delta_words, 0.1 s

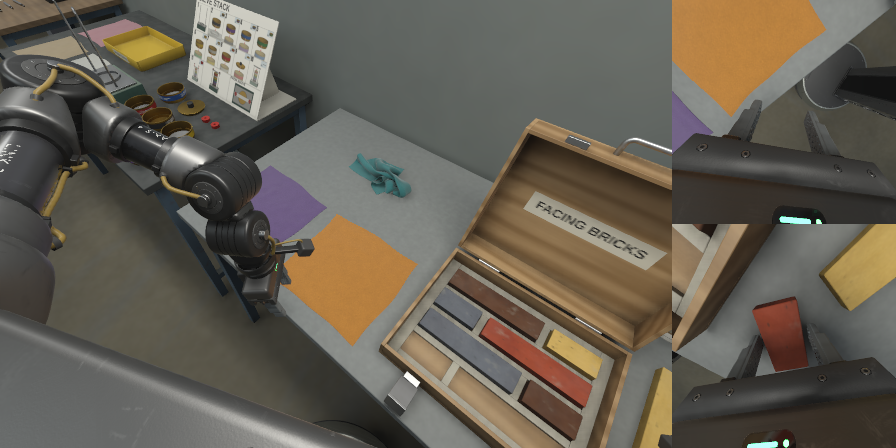R 490 690 -52, 0 100 0, 97 0 25, 63. L -108 589 284, 19 98 -2, -5 -1 -100, 60. Base. Head 17 52. Camera 708, 0 78 62, 100 0 0

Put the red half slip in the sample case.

R right 0 close 40 L right 0 B500500500 E499500
